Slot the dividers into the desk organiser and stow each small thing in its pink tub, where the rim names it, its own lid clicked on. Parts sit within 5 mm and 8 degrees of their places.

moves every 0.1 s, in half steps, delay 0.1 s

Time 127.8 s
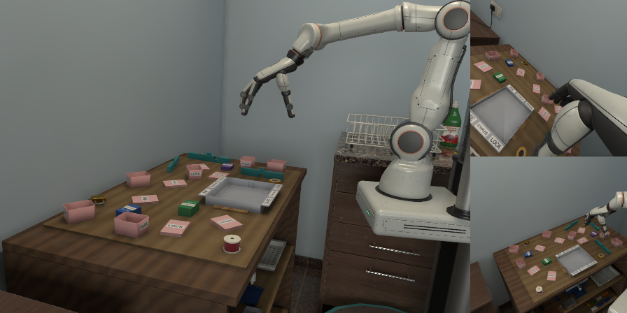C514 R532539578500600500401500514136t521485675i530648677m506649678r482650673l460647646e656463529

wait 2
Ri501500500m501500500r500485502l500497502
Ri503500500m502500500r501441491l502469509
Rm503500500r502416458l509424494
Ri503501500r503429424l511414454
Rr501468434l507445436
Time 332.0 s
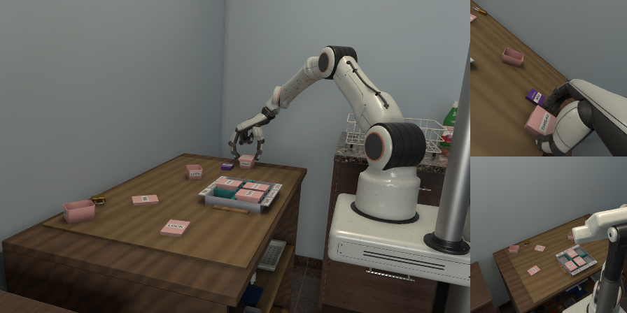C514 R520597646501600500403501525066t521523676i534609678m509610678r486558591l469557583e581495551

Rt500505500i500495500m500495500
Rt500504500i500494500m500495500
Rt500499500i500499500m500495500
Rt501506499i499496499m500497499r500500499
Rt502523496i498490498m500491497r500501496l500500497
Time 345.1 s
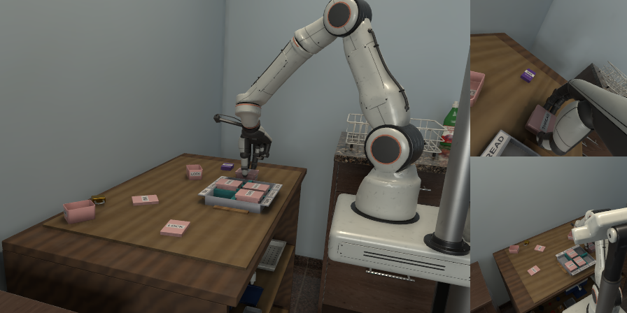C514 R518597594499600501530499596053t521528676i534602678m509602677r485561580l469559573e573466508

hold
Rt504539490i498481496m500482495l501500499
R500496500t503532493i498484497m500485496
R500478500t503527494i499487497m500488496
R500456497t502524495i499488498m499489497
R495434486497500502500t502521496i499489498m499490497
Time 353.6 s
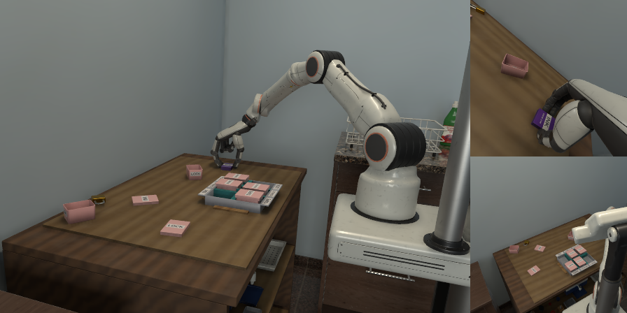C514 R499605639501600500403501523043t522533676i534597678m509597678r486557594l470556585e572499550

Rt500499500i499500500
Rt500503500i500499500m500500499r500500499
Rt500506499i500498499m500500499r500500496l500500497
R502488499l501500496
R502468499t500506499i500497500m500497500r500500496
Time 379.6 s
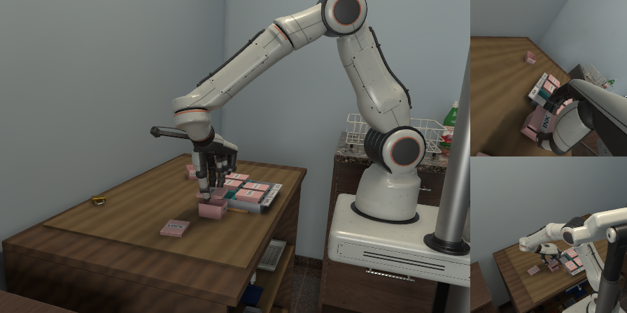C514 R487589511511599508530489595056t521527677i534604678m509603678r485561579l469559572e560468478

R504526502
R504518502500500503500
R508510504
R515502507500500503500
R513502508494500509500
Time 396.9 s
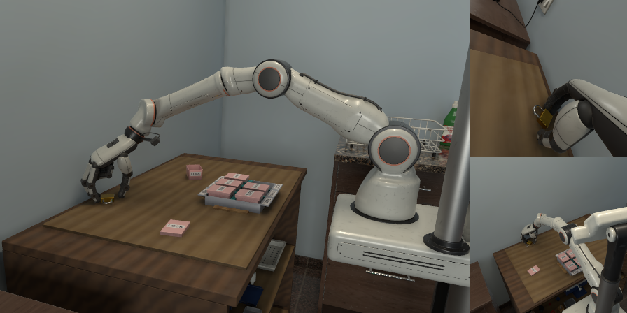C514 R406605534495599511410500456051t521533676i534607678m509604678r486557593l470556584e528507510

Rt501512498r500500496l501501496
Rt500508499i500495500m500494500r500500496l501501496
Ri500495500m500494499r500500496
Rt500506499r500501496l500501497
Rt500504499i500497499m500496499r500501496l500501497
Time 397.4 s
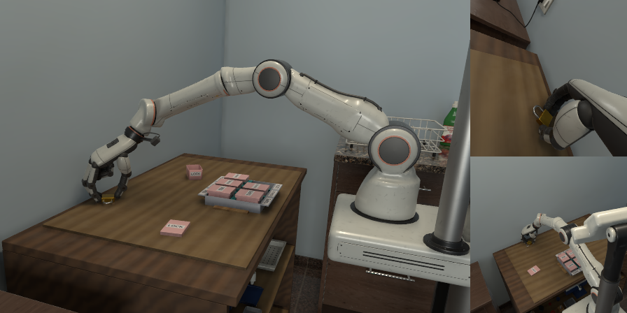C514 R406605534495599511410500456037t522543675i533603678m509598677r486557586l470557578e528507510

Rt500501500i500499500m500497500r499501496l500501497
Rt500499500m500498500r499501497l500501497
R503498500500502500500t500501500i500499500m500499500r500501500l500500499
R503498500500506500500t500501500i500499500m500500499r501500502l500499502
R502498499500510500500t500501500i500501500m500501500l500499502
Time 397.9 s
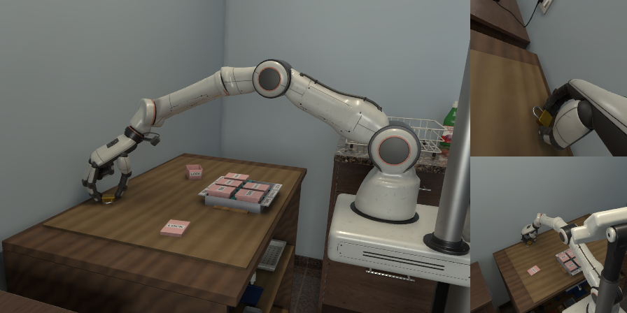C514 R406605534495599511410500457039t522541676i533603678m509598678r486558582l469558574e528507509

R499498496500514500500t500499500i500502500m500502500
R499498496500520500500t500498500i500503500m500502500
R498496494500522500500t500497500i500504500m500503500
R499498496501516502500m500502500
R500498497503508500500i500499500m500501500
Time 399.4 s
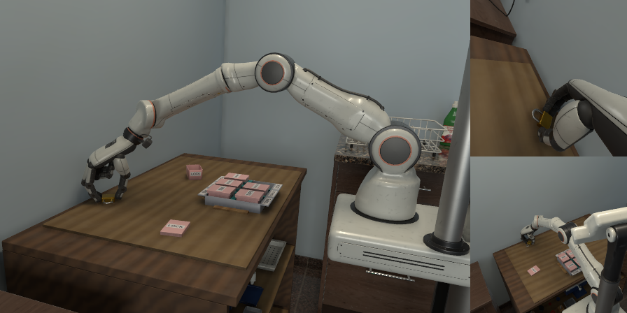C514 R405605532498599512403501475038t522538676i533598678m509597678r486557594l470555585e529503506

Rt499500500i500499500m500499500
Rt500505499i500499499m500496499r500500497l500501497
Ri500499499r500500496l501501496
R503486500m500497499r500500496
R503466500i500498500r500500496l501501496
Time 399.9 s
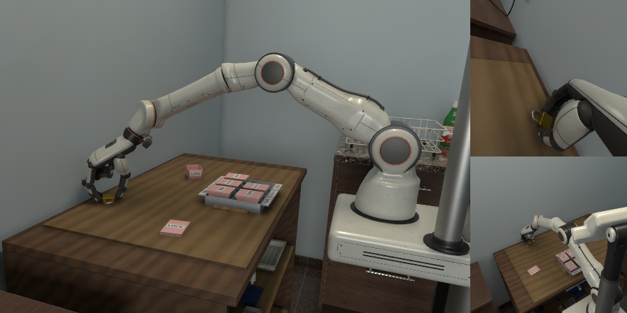C514 R405605532498599512403501475037t521537676i534596677m509596677r486557591l470556582e529503506

R506442508r500500496
R516426518r500501496l500501497
R534436540t500502500i500499500m500499500r500501496l500501497
R553460565t500497501m500500501r500500508l500498507
R568484582t500500501i500497500m500497501
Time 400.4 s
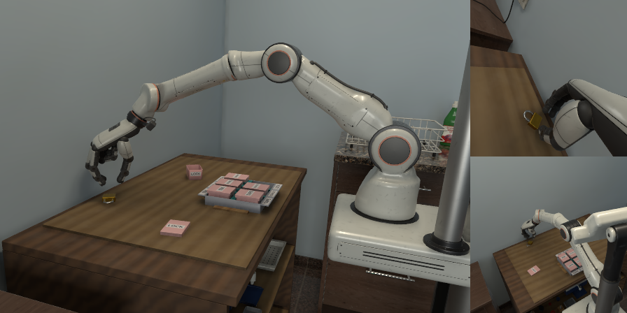C514 R407592535497599513403500475031t522542675i534594677m509594677r486558586l470557578e534496507

R570496585t500501501
R570500585i500497501m500496501
R547500557t500503500i500497500m500495500
R521500525t499504500i500496500m500495500
Ri500495500m500494500
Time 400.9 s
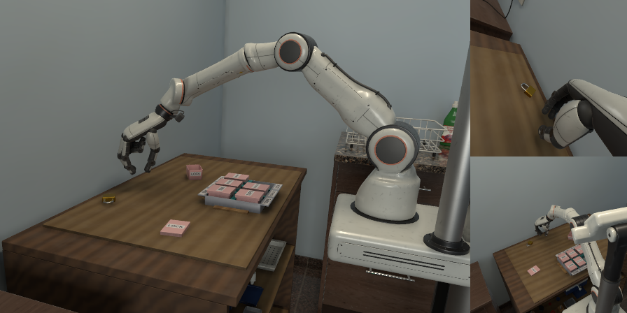C514 R425589558497599512403500475026t522543676i534590678m509589678r486557594l470555585e543489515

R500498497t500503500m500495500
R503498500500500500500t500503500i500495500m500495500
Rt500504500i500495500m500494500
R503498500t500504500i500495500m500495500
Rt500504500i500495500m500494500
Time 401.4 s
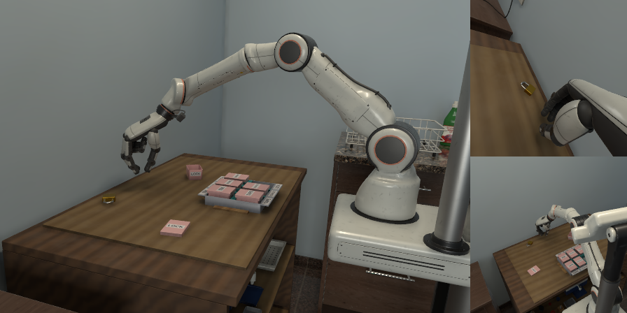C514 R425589558497599512403500475012t521548676i534583678m509580678r486557594l470555585e543490515

Rt500504500i500495500m500495500
Rt500504500i500495500
Rt500501500i500499500m500505500
R493498488498500501500t500494501i500509500m500512500
R483498473497500500500t500488500i500517501m500517500
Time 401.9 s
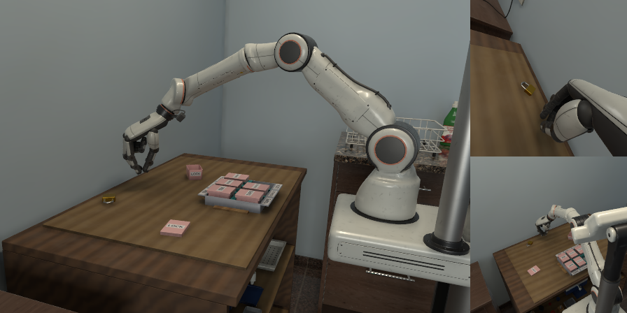C514 R425589558497599512403500475000t522554676i534576678m509575678r486557594l470555585e543490515

R466498453493502498500t500484500i500518500m500518500
R454498437490504497500t500482500i500518500m500518500
R447498425490502497500i500512499m500513500
R445498421492502499500t500492500
R451504434493502500500
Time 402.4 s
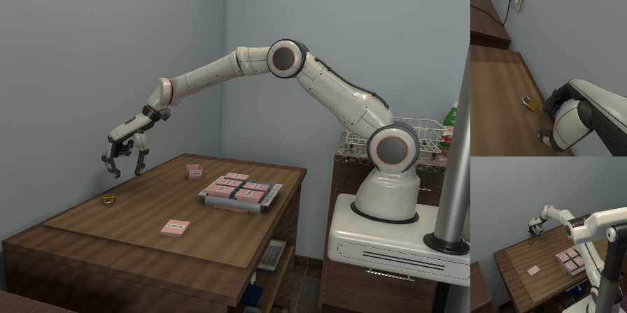C514 R415589544500600505403501476048t521532677i534601678m509602678r486557594l470555585e537495511

R466510453494502499500i500501500
R484508475496502501500
R495502489
hold
hold
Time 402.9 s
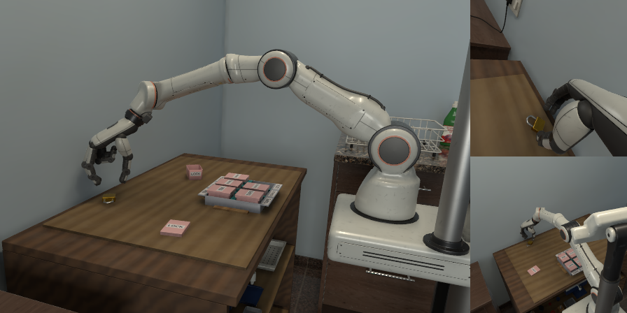C514 R407591533501600501402501478053t521529677i534603678m509604678r486557594l470555585e531501508

R496514505
R492530509500498500500
R495546506
R500548503
R503540500
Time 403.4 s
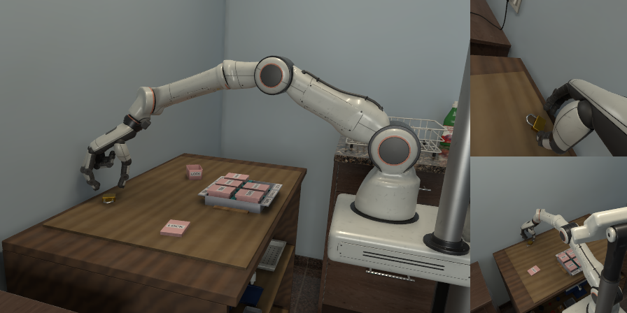C514 R405596534501600501403501477053t521529677i534603678m509604678r486557594l470555585e529506509

R503528500
R503518500
R501510502
R500504500
hold
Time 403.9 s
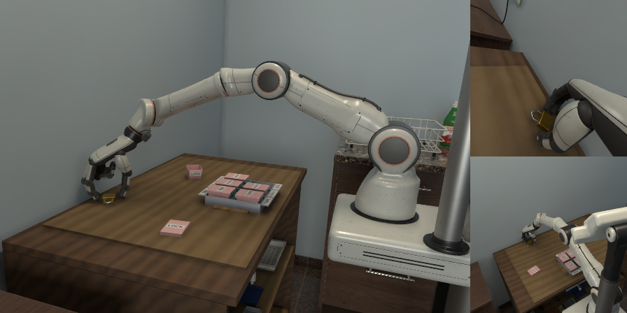C514 R405605534501600501403501477053t521529677i534603678m509604678r486557594l470555585e528509510

hold
hold
Rt500506500i500496500m500495500
hold
Ri500496500m500495500
Rt500504500i500496500m500494500
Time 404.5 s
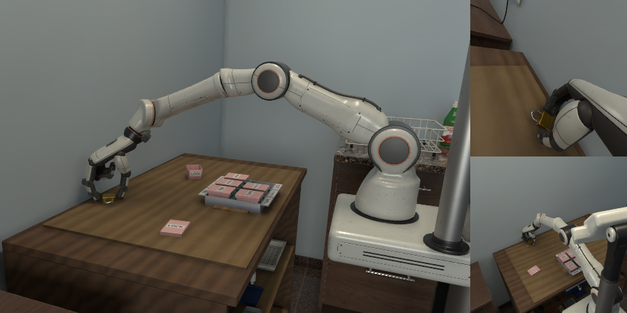C514 R405605534501600501403501477045t521534677i534600678m509600678r486557594l470555585e528509510

Rt500504500i500496500
Rt500504500i500496500m500494500
Rt500499500i500496500m500500499
Rt500501499i499500500m500498499
Rt500506499i500499500m500497499r500500498l500500498
Rt501511498i500498499m499495499r500500496l501500496
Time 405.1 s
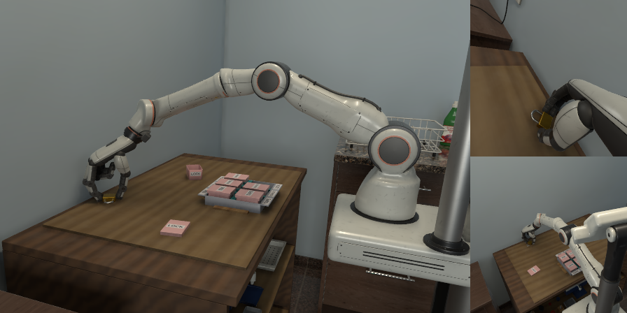C514 R405605534501600501403501477038t521536677i534595678m509595678r486557594l470555585e528509510

Ri500497499r500500496l501501496
Ri499496499m500495498r500500496l501501496
Rt500509498r499500496l501501496
Rr499500496
Rr500501496l500501497
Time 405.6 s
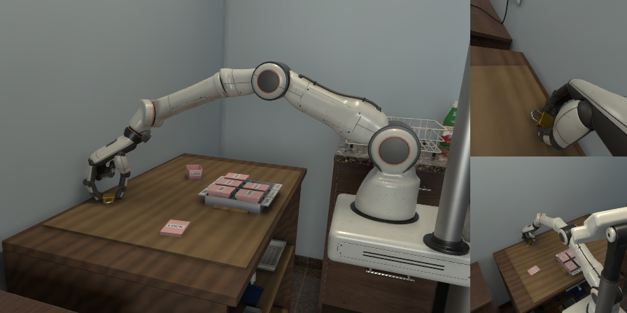C514 R405605534501600501403501477036t522538677i533595678m509595678r486557588l470556579e528509510

R503486500r500501496l500501497
R503466500
R509442506i500496499r500501496l500501497
R523426515
R539434536
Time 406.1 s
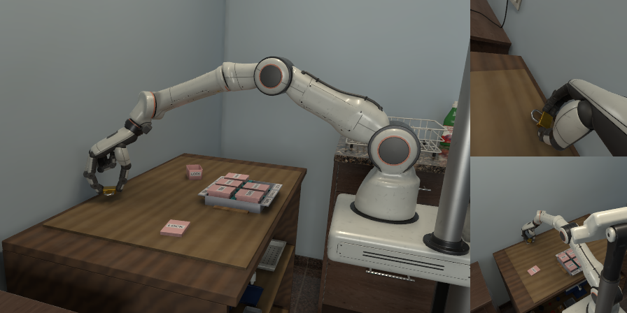C514 R406597535500600501403501477036t522538677i533595678m509595678r486558582l470558574e529505510

R553458563500498500500r499502498l500501498
R562482584
R564494587
R566498586
R568498586499498498500
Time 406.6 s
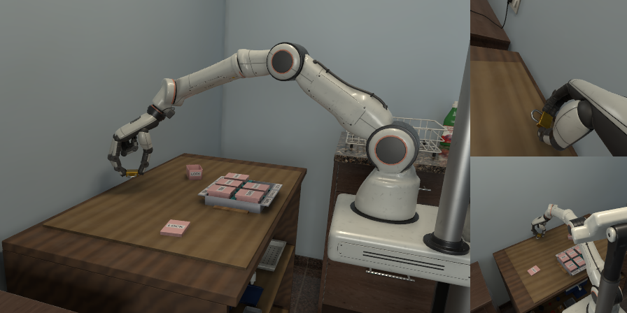C514 R421589554500600501403500476036t522538677i534595678m509595678r486560580l469559572e538496516

R568498586
R568498586
R566498583
R568498582
R568498582500498497500
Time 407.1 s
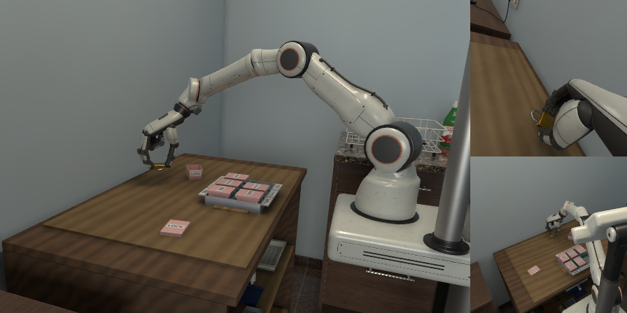C514 R439589577500600501403500475036t522538677i534595678m509595678r486560580l469559572e546494526

R569498584
R566498583
R565498581
R558498572
R548498559
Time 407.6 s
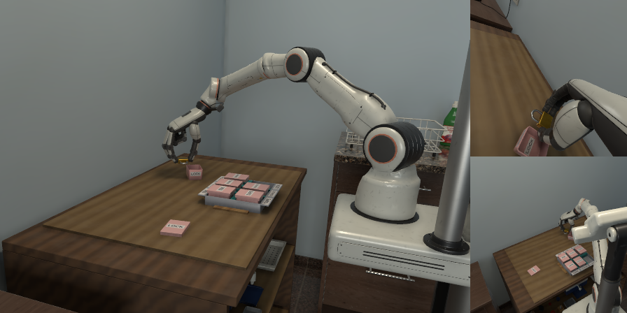C514 R456589598500600501403500474036t522538677i534595678m509595678r486560580l469559572e553497536

R532498536500498500500
R514496512
R503496500502500499500
hold
R500496497
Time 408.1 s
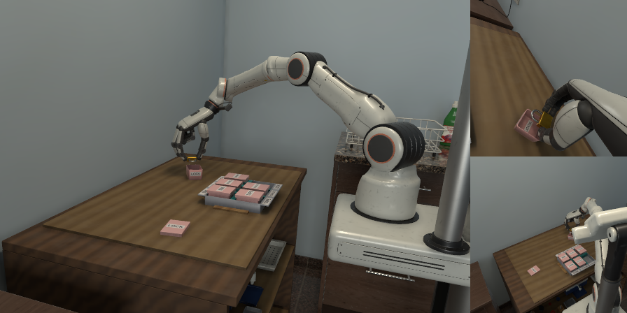C514 R463589607500600501404500474036t522538677i534595678m509595678r486560580l469559572e556500541

R508502497
R518512497
R519520499
R510524500
R504518499499502498500
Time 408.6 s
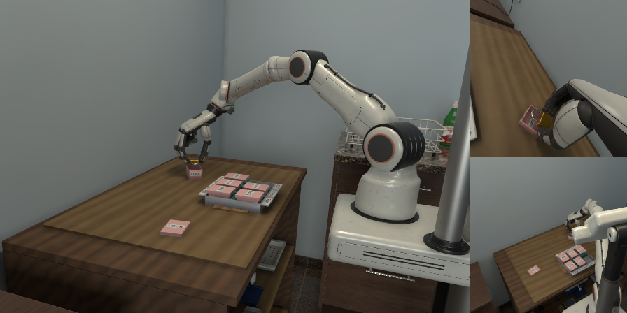C514 R466593607500600501403501474036t522538677i534595678m509595678r486560580l469559572e557499541

R503508498
R500498497500500500500
hold
R502498499
Rt500506499i500498500m500497500
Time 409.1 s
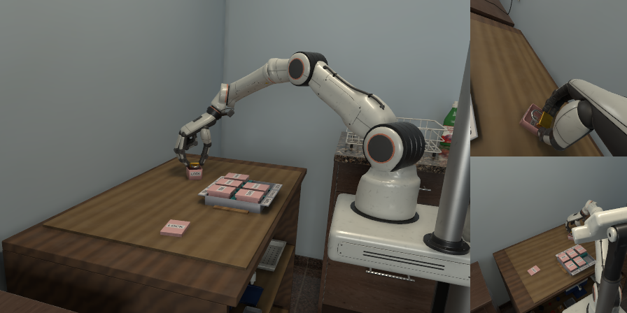C514 R466595607501600500403501474036t522538677i534595678m509595678r486560580l469559572e556500542

Rt500501500i500499500m500499500
Rt500499500i500501500m500501500
Rt500499500i500501500m500501500
Rt500498500i500503500m500502500
Rt500496500i500505500m500505500r500499501l500499501
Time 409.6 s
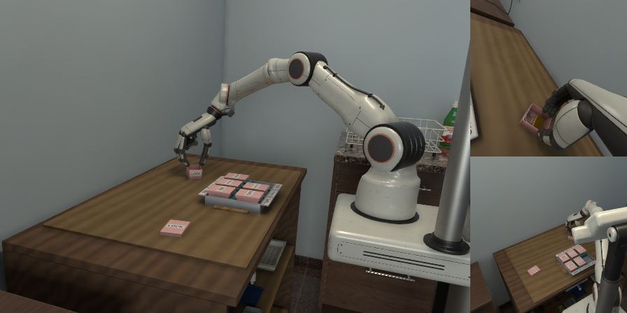C514 R466595607501600500403501474038t522537677i534596678m510596678r486560580l469559572e557500542

Rt500492500i500510500m500510500r500500504l501498505
Rt500488500i500513500m499517500r500498505
Rt500488500i500511500m499519499r500496506l501498508
Rm500508500r500498508
Rm500501500l501499506
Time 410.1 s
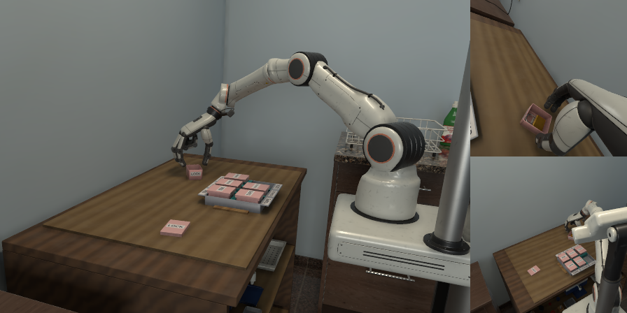C514 R466595607501600500403501474065t521524677i534610678m509612678r486558585l469557578e556501542

Rm500496501r500501505l501499503
Rr500500503l501500502
Rm500499500r500500502l500500501
R500492497l500500501
R500482497
R502474499
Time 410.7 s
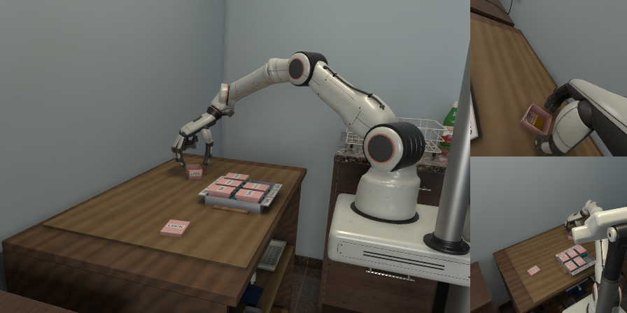C514 R466595607501600500403501474070t521521677i534612678m509612678r486557593l470556584e556500542

R503474498
R503480498
R500488497
hold
hold
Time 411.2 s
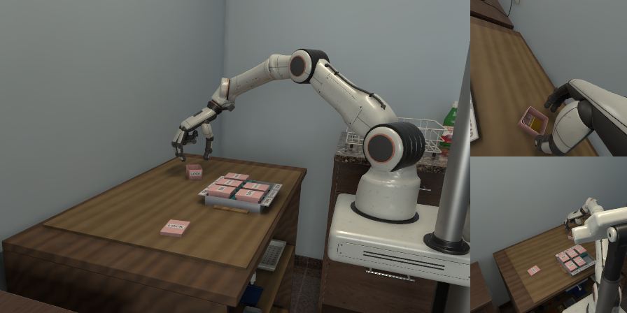C514 R466590607501600500403501474070t521521677i534612678m509612678r486557593l470555584e557499541

R502498499
hold
hold
R500498497
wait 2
R501498482500508500500t500499500i500501500m500501500
R503498463500516500500t500493500i500507500m500507500
R501496444501524502500t500488500i500512500m500512500
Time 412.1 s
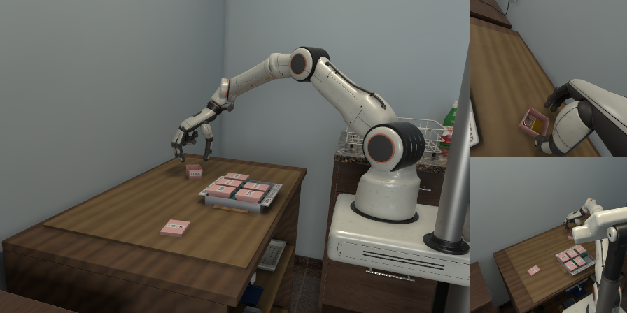C514 R466590605501600500402501478071t521520677i534612678m509613678r486557593l470555584e557497540

R502496432501530502500m500510500
R503496423502534499500
R504498418502536499500
R504498418500536500500
R505498419500536500500
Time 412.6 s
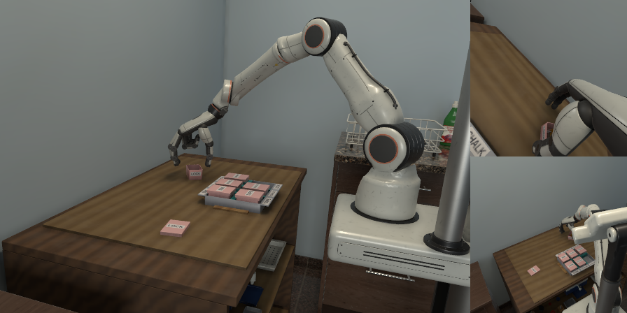C514 R466590585501600500401501510094t521509677i534624678m509624678r486557593l470555584e563478523

R503498426502534499500
R502498429502532499500
R502498439500526497500
R502498452500520497500
R502500459500518500500
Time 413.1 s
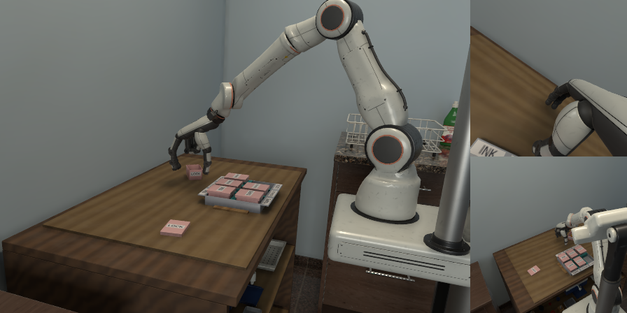C514 R466590567501600500408500539094t521509677i534624678m509624678r486557593l470555584e568468508

R503500460500518500500
R503498463499516498500
R500498463499516498500
R503498463500518500500
R503498463500518500500
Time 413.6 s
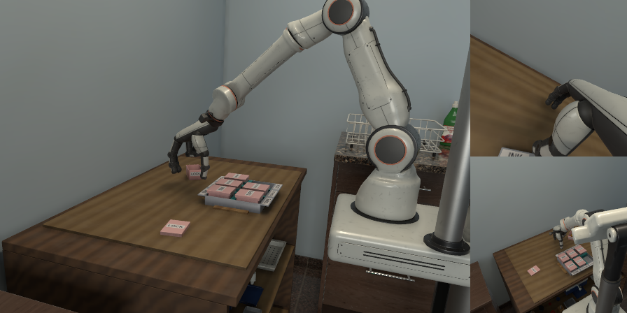C514 R466590556501600500416501554094t521509677i534624678m509624678r486557593l470555584e570465501

R503498463502516499500
R502500459500520497500
R502498452500524500500
R503498446500524500500
R504500438500528500500
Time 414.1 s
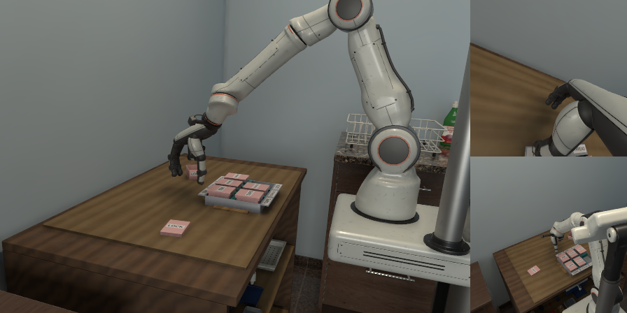C514 R466590544500600500428500570094t521509677i534624678m509624678r486557593l470555584e571463494

R504500428499534498500
R502498419499538498500
R502498419500538497500
R502500419500538497500
R504502420499536498500
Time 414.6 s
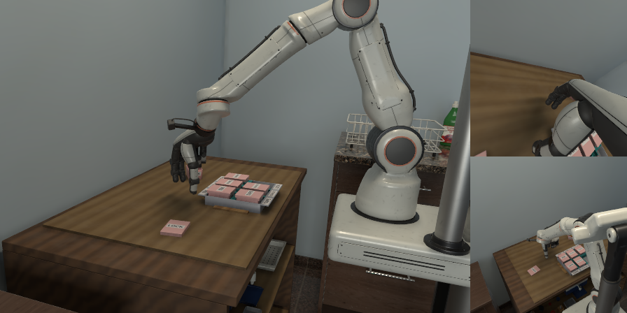C514 R467589524500600501456499590094t521509677i534624678m509624678r486557593l470555584e569463486

R505502419499538498500
R504500420498538497500
R504502420496536498500
R502502419496536498500
R504502420498536497500
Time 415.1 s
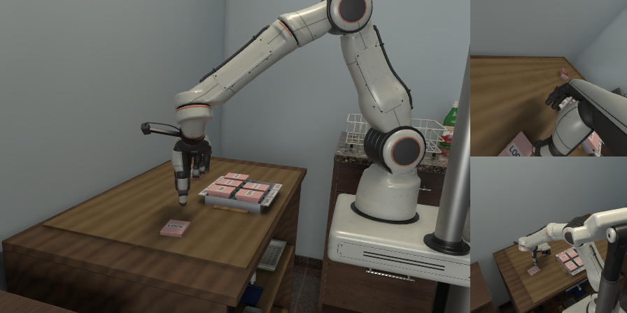C514 R467589502499600501490499600094t521509677i534624678m509624678r486557593l470555584e562466477

R503502423498536497500
R504506435496530498500
R503510453496522498500
R503506473496512498500
R503502490
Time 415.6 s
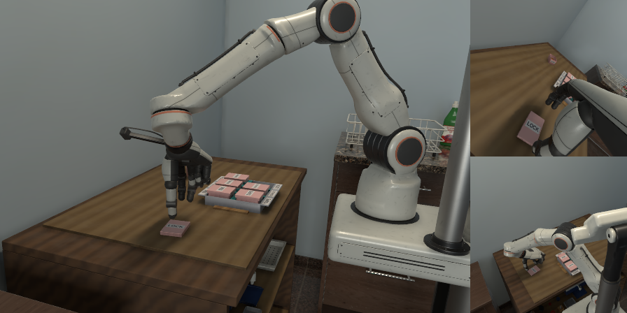C514 R467591485500600502518498598094t521509677i534624678m509624678r486557593l470555584e554472470

hold
hold
hold
hold
R502498503
hold
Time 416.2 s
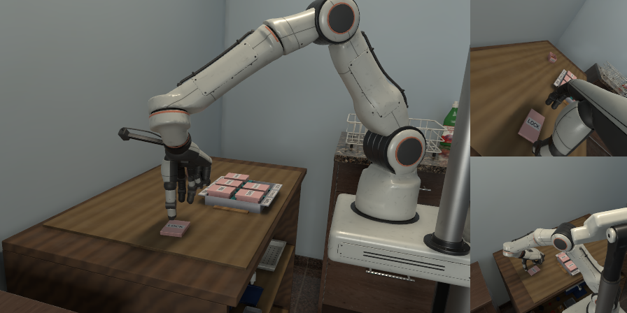C514 R467591484501600500518500598094t521509677i534624678m509624678r486557593l470555584e553473469

R502498503
hold
hold
R494512502
R484528502
R487544502
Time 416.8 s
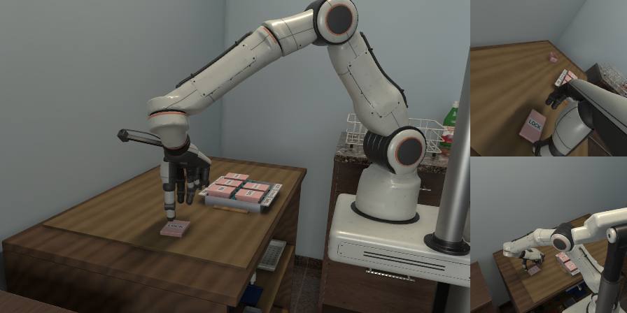C514 R466593485501600500518500598094t521509677i534624678m509624678r486557593l470555584e552474469

R497550502
R501542502
R503528500
R503518500
R504512502
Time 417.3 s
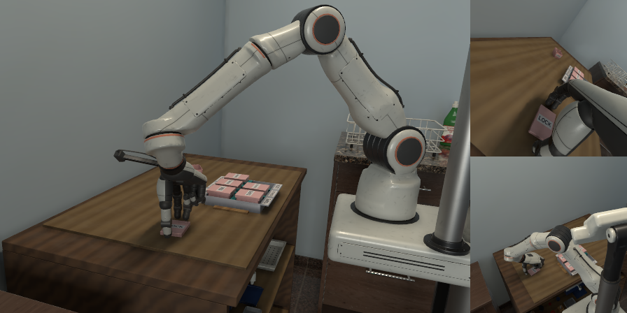C514 R464604485501600500518500598094t521509677i534624678m509624678r486557593l470555584e546479468

hold
R503502500
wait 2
Rt500503500i500496501m500497501
Rt500505500i500494500m500495500
hold
Rt500504500i500496500m500495500
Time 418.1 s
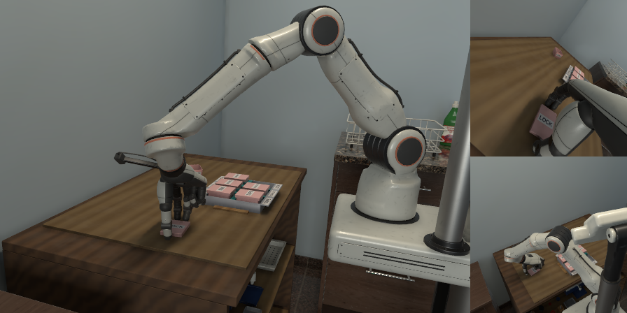C514 R464605485501600501518499598090t521511677i534621678m509623678r486557593l470555584e545479468

Rt500504500i500495500m500495500
Rt500504500i500495500
Rt500504500i500495500m500495500
Rt500504500i500495500m500495500
Rt500504500i500495500m500495500
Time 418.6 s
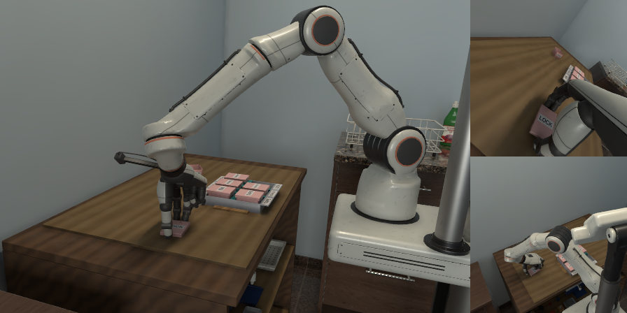C514 R464605485500600500518500598080t521514677i534616678m509616678r486557593l470555584e545479468

Rt500505500i500495500m500500501
Rt500499500i500495500m500501500
Rt500501500i500499500m500499500
Rt500504500i499499500m500498500r500500498l501500498
Rr500501496l501501497
R504500502r500500496l501501496
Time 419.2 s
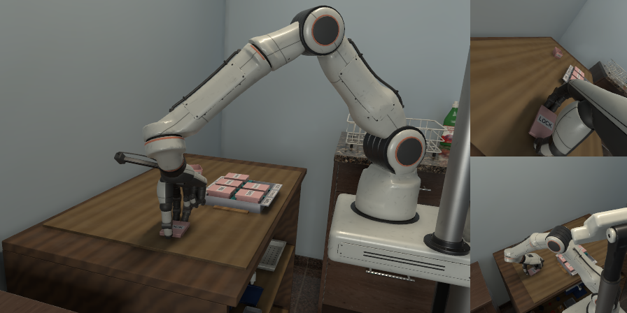C514 R464605485500600500518499598077t521515677i534613678m509613678r486557592l470555583e545479468

R504482502i500498500r500501496l500501497
R502458503
R502432513m500497500r500501497l500500498
R504422529500498500500
R503438562501492502500
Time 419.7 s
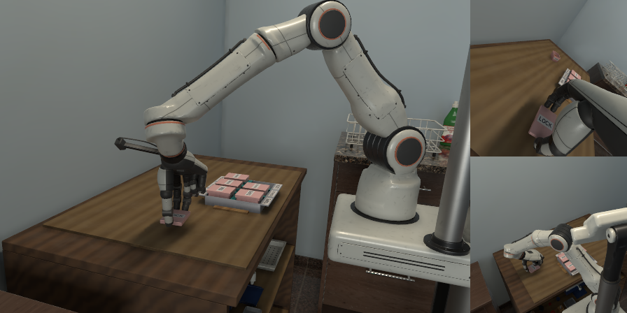C514 R464597486500600500518500598076t521516677i534613678m509613678r486558587l470557579e549476469

R503468595502490503500
R503490609502488503500
R503496609504488502500
R503498612504488502500
R504498611502488503500
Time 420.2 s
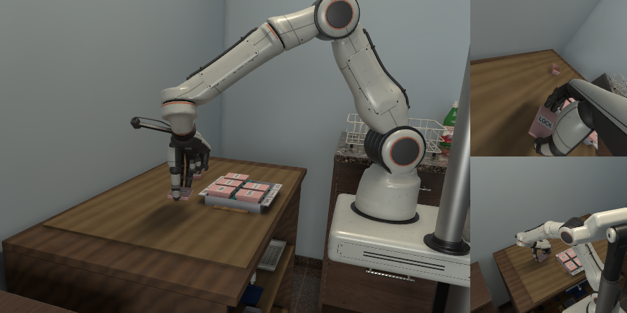C514 R465588510499600501509499600076t521516677i534613678m509613678r486558586l470557578e556470479

R504498611504488505500
R503498612505490504500
R502498610505490504500
R502498610505488504500
R502498608505488506500
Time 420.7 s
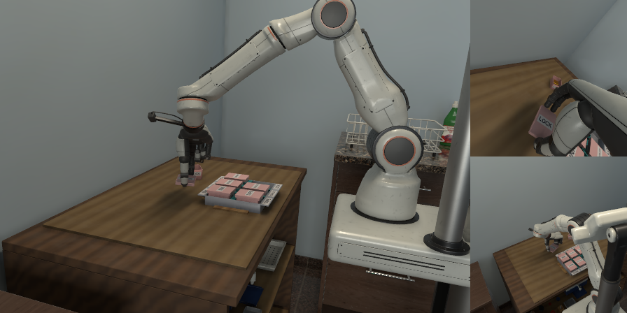C514 R465588541497600502497498600076t521516677i534613678m509613678r486558586l470557578e559469489

R503498612505488506500
R503498609505490504500
R503498609505490504500
R502498610505488506500
R503498609505488506500
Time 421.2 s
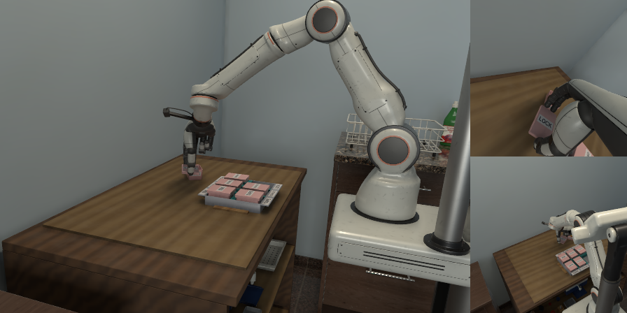C514 R465589574494600503485496599076t521516677i534613678m509613678r486558586l470557578e559470500

R502496610504490505500
R501498603504490505500
R501498589504490505500
R501496566504494505500
R500496537
